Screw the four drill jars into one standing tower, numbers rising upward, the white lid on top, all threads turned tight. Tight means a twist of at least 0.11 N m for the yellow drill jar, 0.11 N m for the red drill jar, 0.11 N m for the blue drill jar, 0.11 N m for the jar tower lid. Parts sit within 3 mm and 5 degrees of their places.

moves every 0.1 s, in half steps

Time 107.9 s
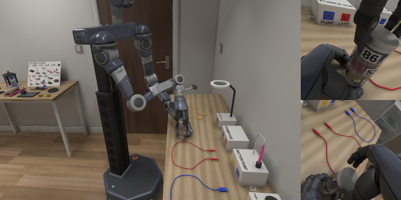C525 R545647493500600500507500400059t515510625i523584625m506584625r490540565l478539559e477610482 L545676494478559422404500527043t517485625i524427625m507426625r490457556l478458551e498620607

Rr500500501
Rt500499500i500501500m500501500 Lt501468492i498516496
R498496501500496500500t500491500i500509500m500509500 Lt500484498i499508499m499506499
R498490501500490500500 L499500503t500501500i500499500m500500501
R498482501500482500500 Lt500501500i500498500m500498500
R497474499500472500500 L498498501t500502500i500497500m500497500
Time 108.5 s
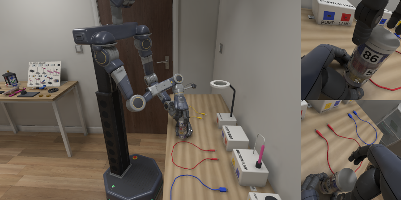C525 R545646493500600500513500401074t515502625i524592625m506592625r490540566l479539559e476610480 L545676495478559422404500527046t517487625i524426625m507425626r490457556l478458551e498620607

R492462496500462500500e480502473 Lt500503500i500497500m500496500
R482450492500456500500e469504467 L498496501t499507499i500492500m500492500r500502502l500501502
R461454480500452500500e440514469 L498494507t499513499i500484500m500485500r500501504l500501503
R439466467500448500500e400528483 L502490518t499510500r500503504l501502506
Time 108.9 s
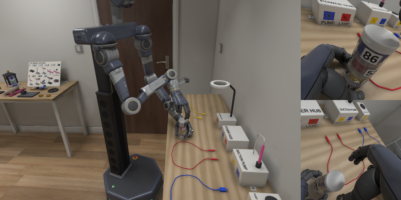C525 R541636491500600500546500411077t515501625i524592625m506593625r490540566l479539559e467612474 L545675495478559422404500527064t516495624i524416625m507415626r490458558l478459552e497620607

R432476465500448500500e382540520 L508482533t499505500m499492500r500501506l501501504
R438482470500454500500e388538549 L512472549r500500504l500500503
R451486477500466500500e414524557 L516464562i500499500r500500504l500500502
R469490484498476501500 L519460570
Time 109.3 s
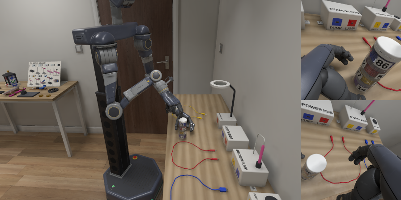C525 R528631484500600501573501431077t515501625i524592625m506593625r490540566l479539559e444620482 L548670505478559422404500527077t515500624i524408625m506407626r490459564l478460557e500617618

R483494489498486501500 L517462568r500500502l501500501
L513466559l501500501
L510472545r500500501
R496502499 L507480530l500501501
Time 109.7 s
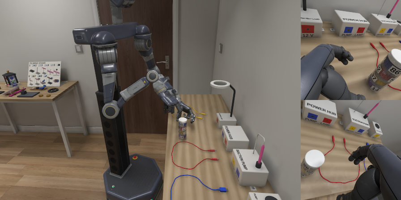C525 R526631483500600500577500436077t515501625i524592625m506593625r490540566l479539559e440620487 L551662518478559422404500527077t515500624i524407625m506407626r490459566l479460559e504610631

L504488516
hold
hold
L498500501
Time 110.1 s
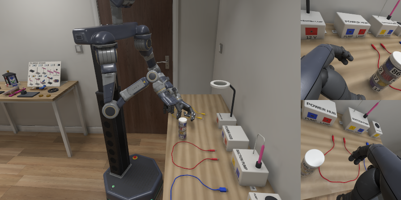C525 R526631483500600500577500436077t515501625i524592625m506593625r490540566l479539559e440620487 L552661520478559422404500527077t515500624i524407625m506407626r490460566l478461559e505608634

hold
hold
hold
hold
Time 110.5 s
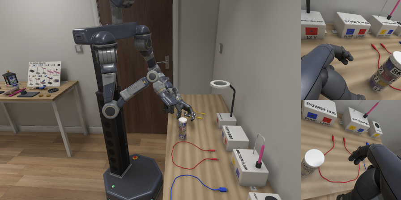C525 R526631483500600500577500436077t515501625i524592625m506593625r490540566l479539559e440620487 L552661520478559422404500527077t515500624i524407625m506407626r490460566l478461559e505608634

hold
hold
hold
hold
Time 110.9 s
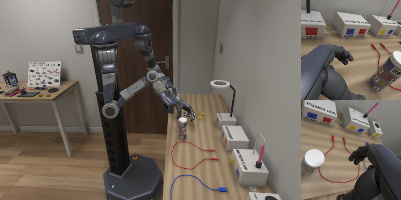C525 R526631483500600500577500436077t515501625i524592625m506593625r490540566l479539559e440620487 L552661520478559422404500527077t515500624i524407625m506407626r490460566l478461559e505608634

done
